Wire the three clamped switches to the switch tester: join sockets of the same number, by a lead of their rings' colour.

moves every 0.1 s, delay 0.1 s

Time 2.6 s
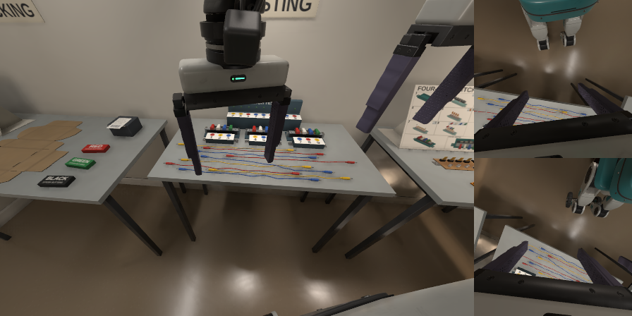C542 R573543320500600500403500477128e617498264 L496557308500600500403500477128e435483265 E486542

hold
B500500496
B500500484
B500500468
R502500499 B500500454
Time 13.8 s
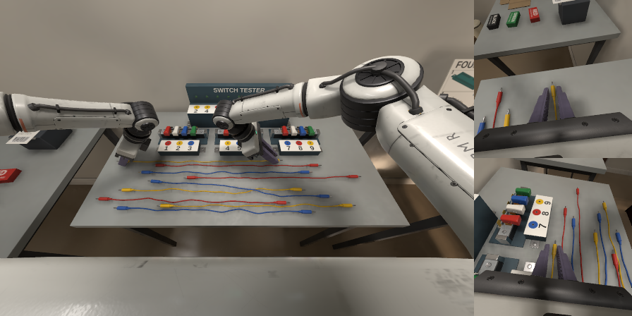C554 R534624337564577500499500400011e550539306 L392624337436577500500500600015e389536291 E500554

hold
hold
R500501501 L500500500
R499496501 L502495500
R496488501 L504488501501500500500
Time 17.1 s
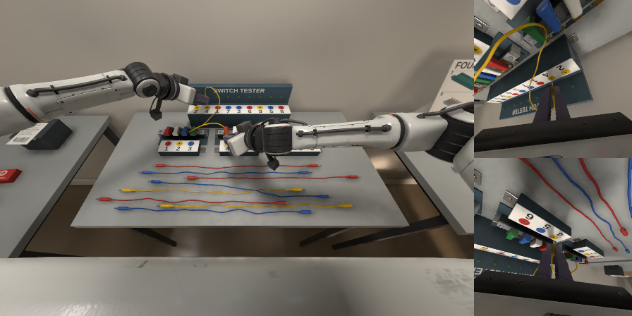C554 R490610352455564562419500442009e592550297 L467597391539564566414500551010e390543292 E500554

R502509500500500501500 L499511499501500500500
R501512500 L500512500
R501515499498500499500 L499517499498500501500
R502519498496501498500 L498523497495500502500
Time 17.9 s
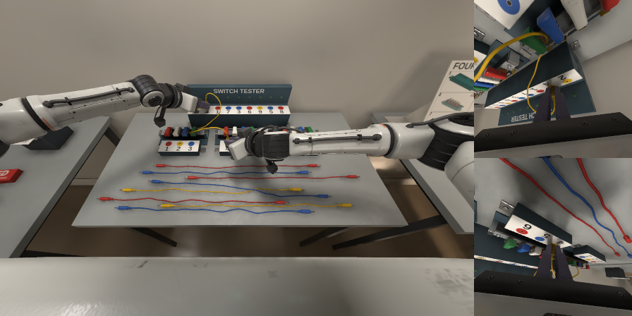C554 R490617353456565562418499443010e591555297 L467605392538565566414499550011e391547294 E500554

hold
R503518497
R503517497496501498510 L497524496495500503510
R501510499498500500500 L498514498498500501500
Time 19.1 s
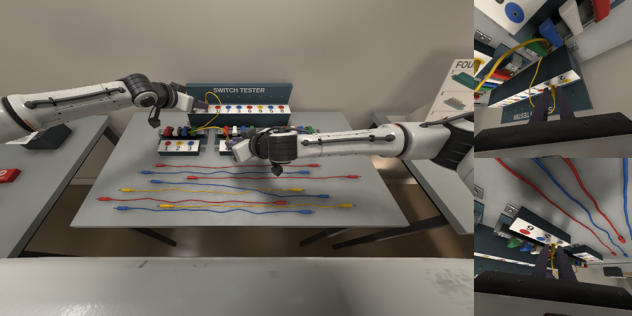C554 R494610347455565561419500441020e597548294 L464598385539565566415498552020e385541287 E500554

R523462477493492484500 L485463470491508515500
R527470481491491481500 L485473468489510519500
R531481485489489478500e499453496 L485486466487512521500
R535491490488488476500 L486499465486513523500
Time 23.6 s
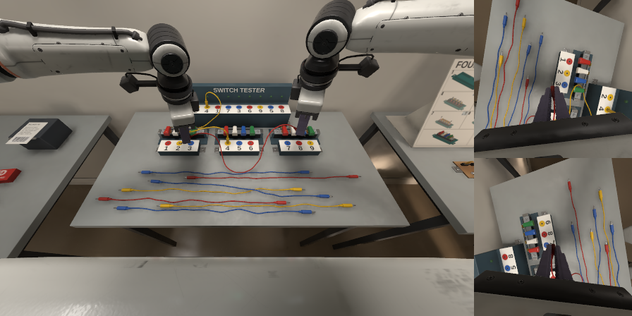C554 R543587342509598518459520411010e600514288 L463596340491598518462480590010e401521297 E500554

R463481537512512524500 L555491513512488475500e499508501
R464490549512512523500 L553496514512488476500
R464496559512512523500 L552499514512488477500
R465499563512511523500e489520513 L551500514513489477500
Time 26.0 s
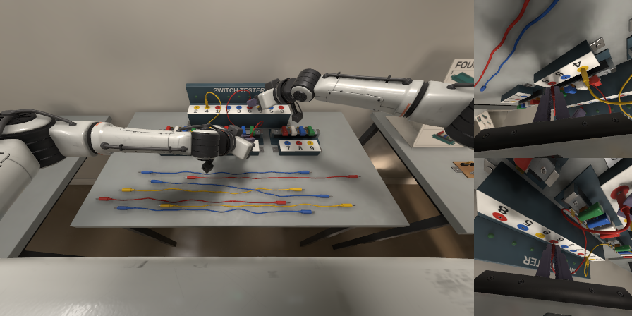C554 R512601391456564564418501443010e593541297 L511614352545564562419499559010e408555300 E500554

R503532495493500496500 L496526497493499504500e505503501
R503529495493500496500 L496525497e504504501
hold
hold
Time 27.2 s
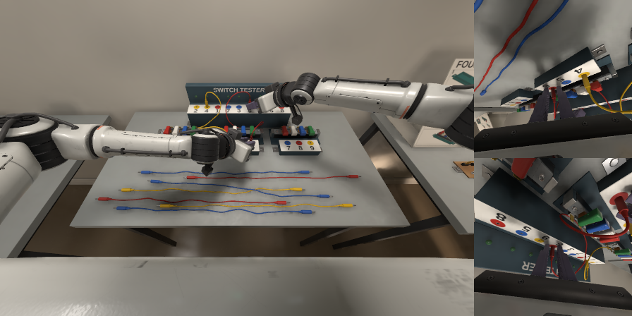C554 R514602388456564563418501443020e596541295 L509615350545564562420499559020e406556298 E500554

R515470479497497495500 L485470479498503505500e485471499
R517463475495495490500 L480463476495505510500e485455500
R518463471493493486500 L476462476492507515500e489447500
R518473467490491482500e504479495 L470470479490509519500e491447496
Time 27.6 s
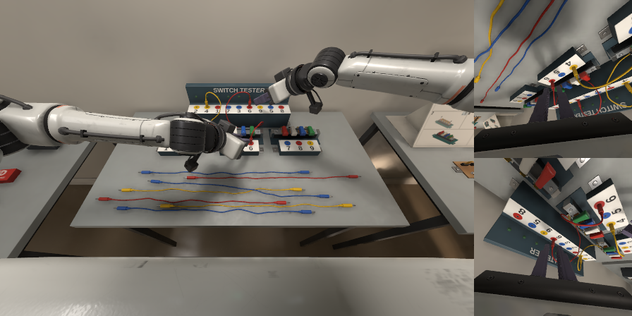C554 R521588378462573556423508437020e602529291 L501600340540574555424493565020e400539298 E500554

R518486463488489478500e495471498 L463480482489511522500
R518499460487488476500e490468500 L457491485488512524500
R518504459487487476500e486475503 L453496487487512524500
R519509458486487475500 L451499488486512525500
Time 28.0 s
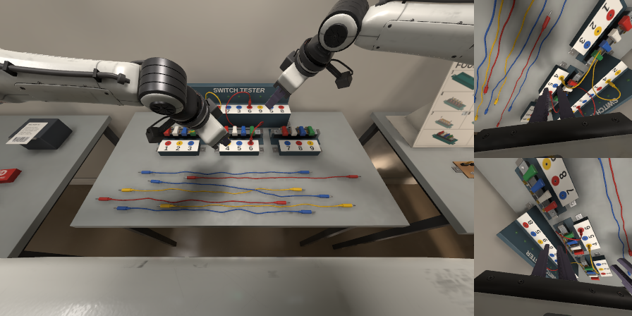C554 R528585361481591536439518423020e600518290 L483595334520591536441482579020e397523295 E500554

R520509459486488475500 L449500489487512525500
R520512460487488475500 L447503489487512525500
R521514461487487475500 L444505489487512525500
R523516463486488475500e476492510 L442507490487513526500e504493501
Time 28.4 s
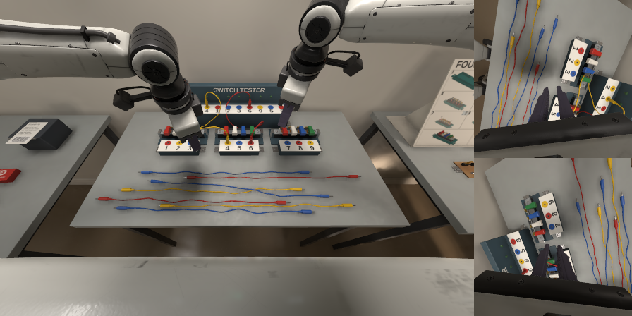C554 R537590344512598517462520410020e593514293 L460596329489598517464481591020e397519294 E500554

R523518465487488475500e474494511 L440509491487512526500e504494501
R523519467487488475500 L440510492488512525500e503498501
R522520469487489476500 L442511492488512524500e503502502
R518522474489490479500 L452515494490510522500
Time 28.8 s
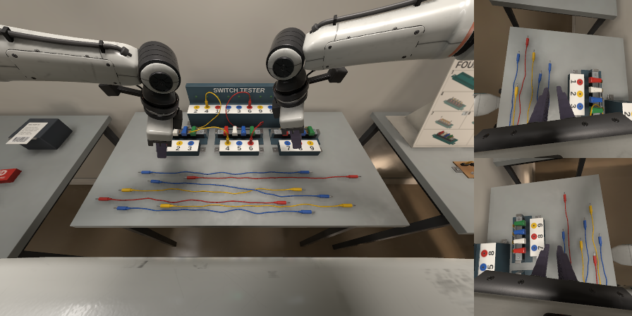C554 R547598329545589503485511402020e581513298 L434600325456590504488490599020e398518294 E500554

R514527481491491483500 L465522496492508518500
R509532489493494487500 L479529498494507513500
R504534496495496491500 L491532499495505509500
R502527499497497495500 L497527500497503506500
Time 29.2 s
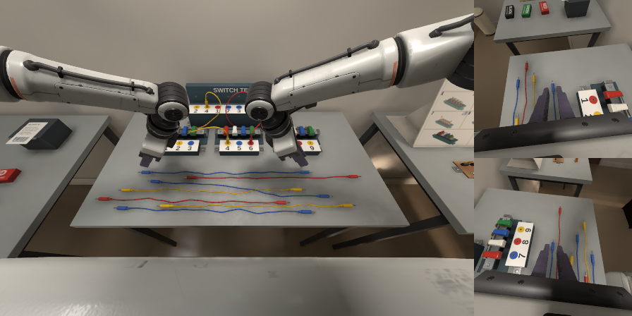C554 R551611323562578499497501400020e571522303 L424611324439579501500499600020e403525298 E500554

R501518500499498497500 L499518500499502504500
R500509500 L500509500
R499503500500500500500 L500503500500500500500
hold
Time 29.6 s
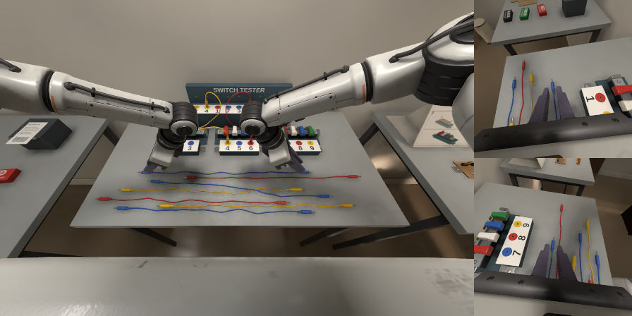C554 R551616323565576499498500400020e569526304 L424616324436576501502500600020e406528300 E500554

L501500500
R502502500e499498500 L499502500
R511512501 L490512499
R519522502500499500500 L482521499500499500500
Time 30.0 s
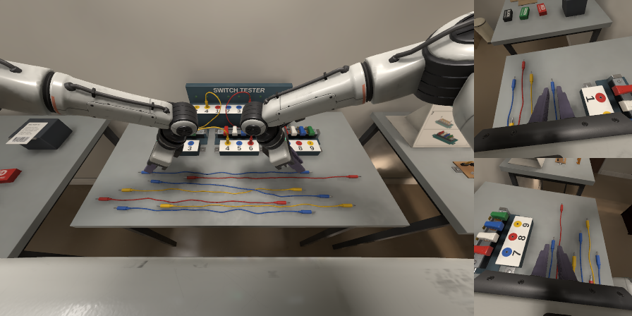C554 R553618324565576499498500400020e569526304 L422619324436577501502500600020e405529300 E500554

R515519502 L485517500
R507508502 L493508500
R504505501 L496505500
R504506500500500500480 L496506500500500500480
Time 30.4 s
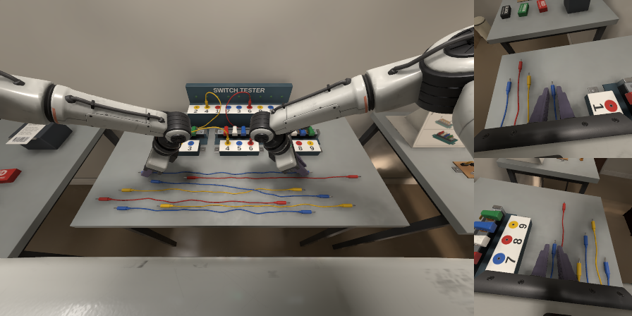C554 R558624324565576500499500400020e572529304 L418624324436577501501500600020e402532299 E500554

R503504500
L499501500
hold
hold
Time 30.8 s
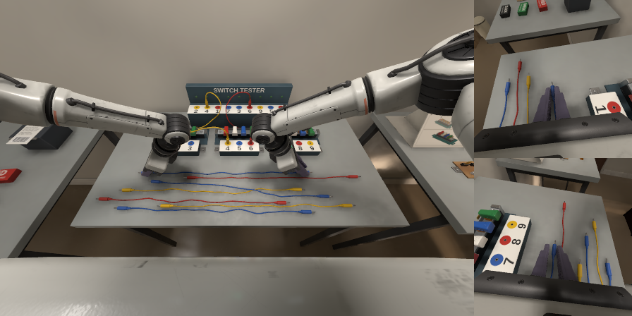C554 R558625324565576500499500400010e572530304 L417625324436577500501500600009e402532299 E500554

L500501501
R500501500 L500500501e503496501
R498495501 L502495501e501493500
R496487501501501501500 L505486501501500499500
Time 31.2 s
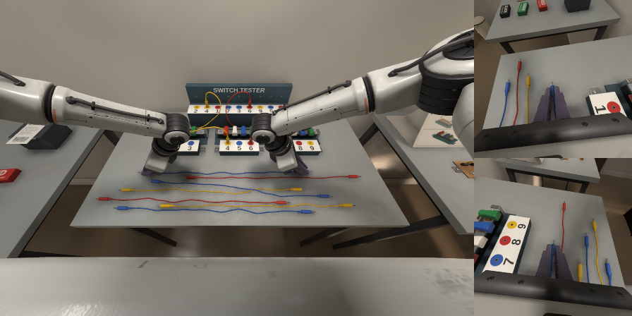C554 R558624324565576499499500400010e572529304 L417624324436577501501500600009e403531299 E500554

R493474503503503505500 L510474504502498496500
R491466505505505509500e517475492 L515466508504495491500
R491463509508509515500e529471486 L521461514508492485500
R492464512511512520500e540474480 L526460519511489480500
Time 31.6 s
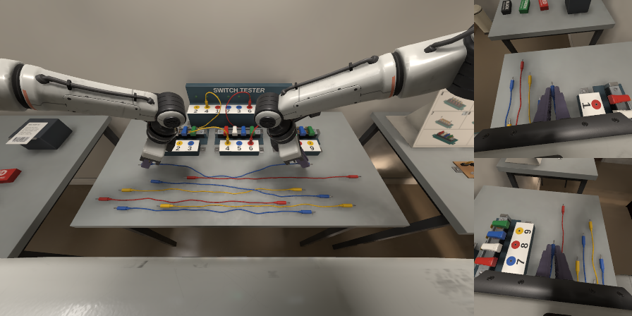C554 R555611327554584502491508401010e580519300 L424610328447585502494493600009e398523295 E500554

R494469514514514523500 L534461521512488476500
R494476515515515524500 L541462522512487475500
R494481515514515524500 L545463523513487475500e491490490
R493483515514515524500 L548465524513487475500e493491492
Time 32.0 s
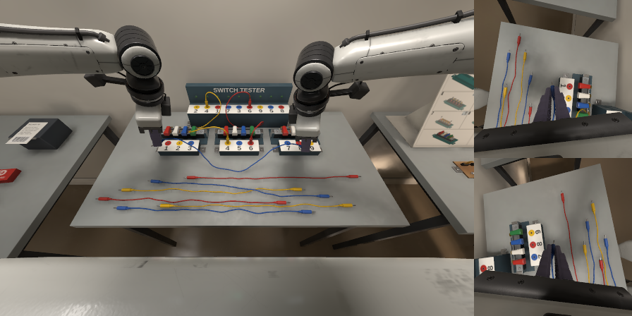C554 R552599333523597513464521409010e600514289 L441593337479597512470482594009e391518290 E500554

R494485516514515524500 L548467527513488475500e496496496
R494486517515514523500 L547472532513488476500e499501500
R494491517514514523500 L546482542512488476500e504506505
R495495517513513522500 L545490551512489477500
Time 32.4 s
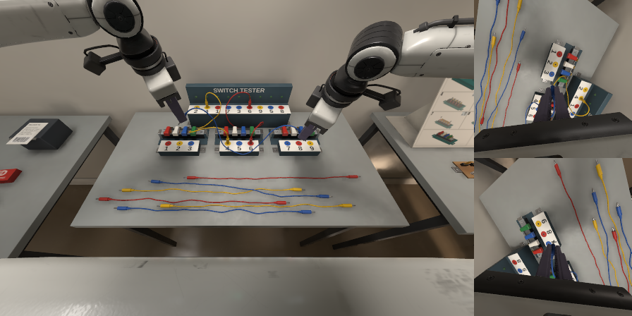C554 R549593340494594533438522425010e615519277 L461581352511595529446481582009e392518290 E500554

R496498517513513521500 L543496558512489477500
R496500517513513521500 L542499561512489478500
R496501517513512521500 L540501560512489478500e519520516
R497503516513511520500 L537504556512489480500e519521514
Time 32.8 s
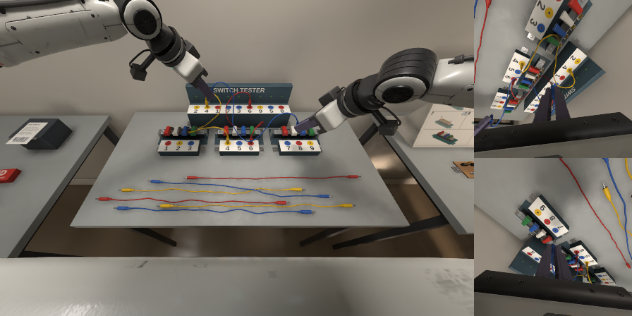C554 R548593348474580554419512443010e624528266 L480580377534581547428490569009e399525297 E500554

R498512512510510516500 L528513543510491484500e514522510
R499521508507507512500 L519523529508494487500e508523506
R499529504505505508500 L509531515506496491500
R500533501504503506500 L503535505504497495500
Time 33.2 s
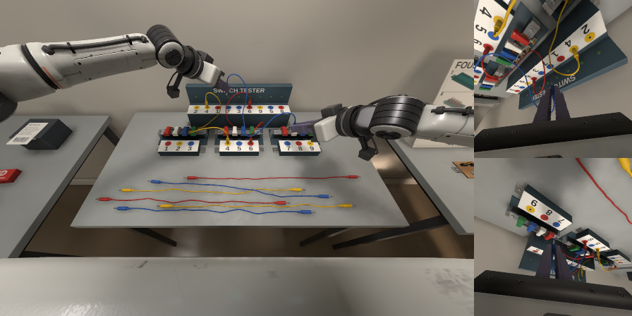C554 R547601351467567566412502453010e627536263 L489588390544567560420499560009e404535300 E500554

R499526500503502504500 L500529500502498497500
R500517500 L500519499501499498500
R500508500 L500509500
R500503500500500500500
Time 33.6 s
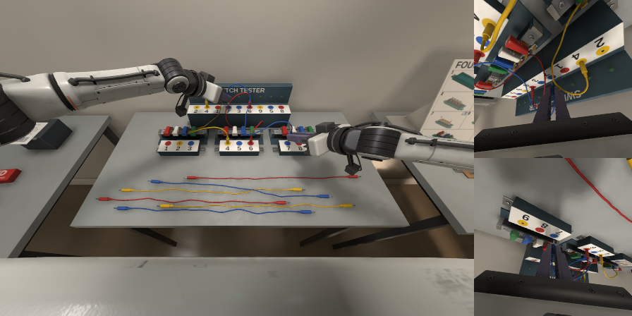C554 R547610351466564568411500455010e627542262 L489597391545564562419500558009e403541300 E500554

hold
hold
R501503500500500501500 L498504499
R502507500 L498507499501500501500
R502510500500500501500 L498510499
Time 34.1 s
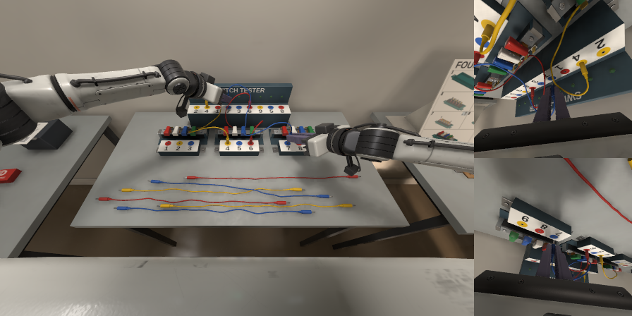C554 R547611352465564568411499455010e627542262 L489598390545564562419500558009e403542300 E500554

R500512500 L499512499
R501515499498501499500e497501506 L499517499498500501500
R502519498495501498500 L498523498496500502500
R503522497494501498500 L497528497495499503500
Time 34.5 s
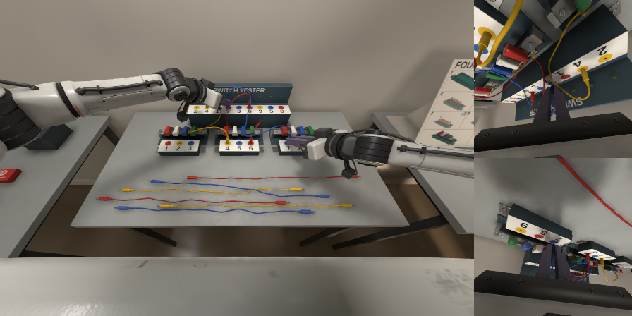C554 R547614352465564569410499456010e626543264 L489602391545564563419499559009e404544300 E500554

R503525496493501498500 L497533496493499504500e509503504
R503525496493501498500 L497533496e510502505
L497526496494500504500e505503502
hold
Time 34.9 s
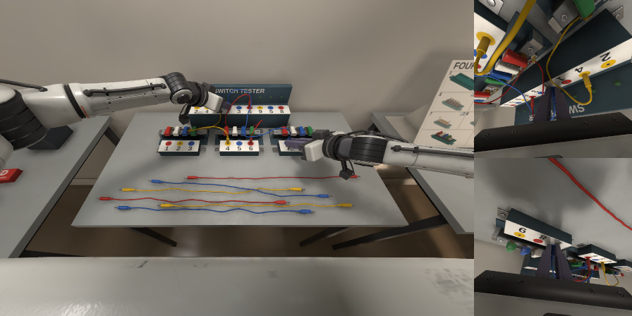C554 R548617352466565567410499456010e625544266 L489605391544565562419499558010e405544301 E500554

hold
R501510499498500500510 L498513498498500502510
R500503500501500501500 L499503500501500500500
R500501501501500501500 L500501500501500500500
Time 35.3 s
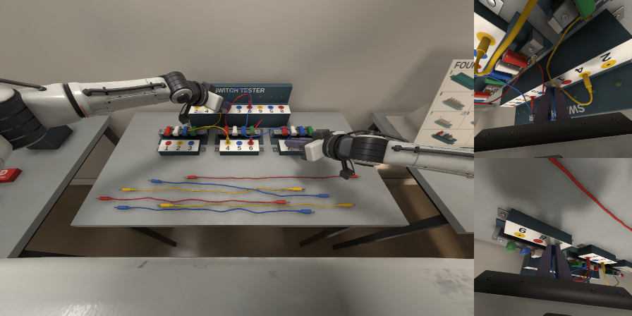C554 R548616352465564568411499455010e626544264 L489604391544564563419499558010e404544300 E500554

R501500500 L500500499500501500500
R504497497 L499497495
R505491491 L494491491
R508480483499498498500 L488480484499501503500
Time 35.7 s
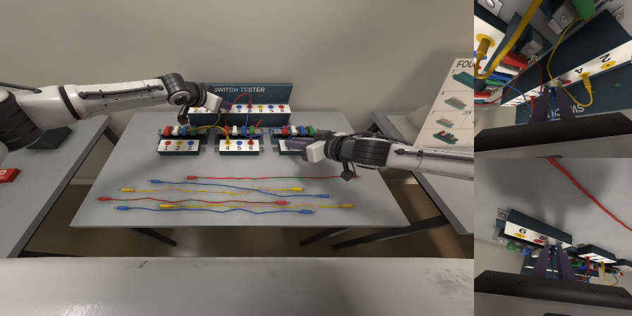C554 R548615350465564569410499455020e627543261 L488603389545564563419499559020e401543298 E500554

R513470477497497495500 L484470478497502506500
R516463474494495490500 L483463474495505510500
R516462474491491485500 L484463470492508514500e493460493
R517471476489488482500e501480492 L486474466490509518500
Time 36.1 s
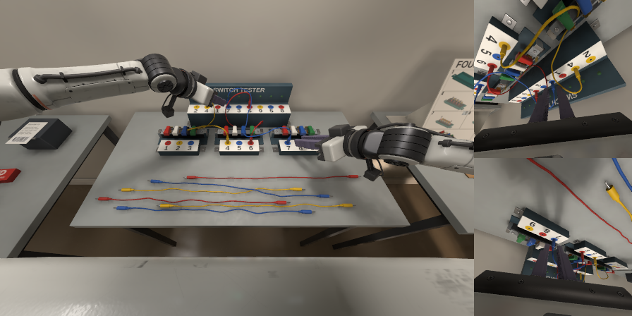C554 R554601340468571563413505450020e631535251 L481589379540571557423493563020e395530295 E500554

R518482479488487480500 L489487462488510521500
R520492483487486478500 L491500458487512523500
R521498485486485476500 L492507456487513524500
R523501486485486476500 L492510455487512524500
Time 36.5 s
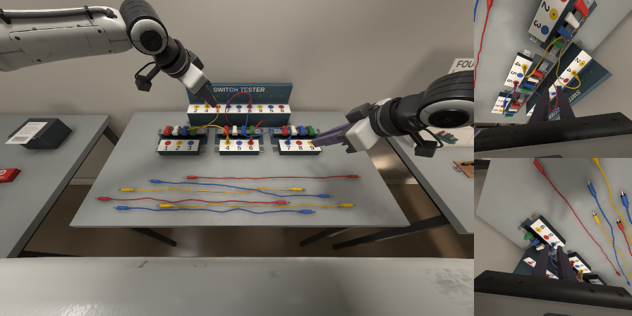C554 R562594332482589543429519432020e629527255 L476585362523589539438483576020e399520295 E500554

R524501487486486476500 L492511456487512524500
R525503488487486476500 L492513457487512524500e529486510
R526505488486486476500 L491514459487512524500e531488510
R527508488486486477500 L491517461487512524500e534494511
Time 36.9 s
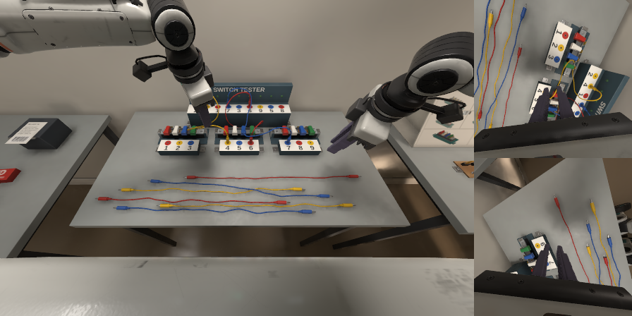C554 R572596326509597522454523414020e623521266 L472590344494598520460479589020e411514299 E500554

R528510489487486477500 L490519463487512524500
R529511489487487477500 L490520463488511524500
R528511490487487477500 L491520465488511523500
R524514492488487479500 L492522470488511521500
